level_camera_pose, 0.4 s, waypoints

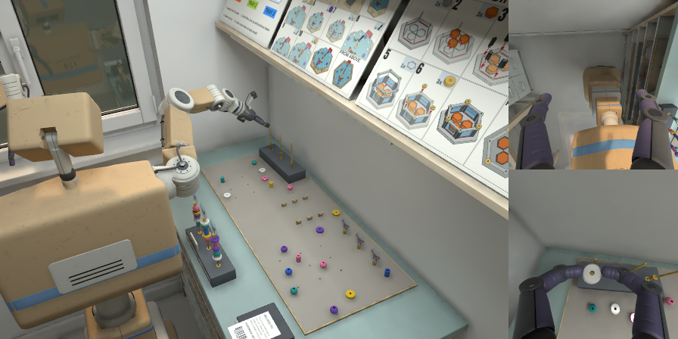R 4 814 1558, 65 66 38, 51 0 -86, 23, tips 0 -22 130, 0 18 131. L -734 681 1149, 0 100 0, 91 0 42, 126, tips 0 75 146, 0 -74 147. Base. Camera 1001, -3 56 83, 100 5 0
R501704639565566538551500414023t500500500i500500500 L317670537500600500591500542126t500500500i500500500 B500500500

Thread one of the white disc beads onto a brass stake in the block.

R503704640565566539551500414008t500503499i500496498
